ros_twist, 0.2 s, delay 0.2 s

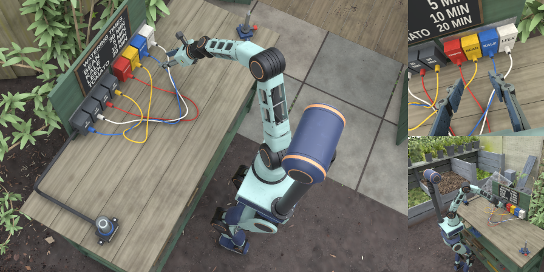R 634 -229 226, 66 1 -75, 1 -100 0, 59. Base. Camera 65 707 1777, 15 -40 -90, -89 -46 6

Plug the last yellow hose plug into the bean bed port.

finished: true
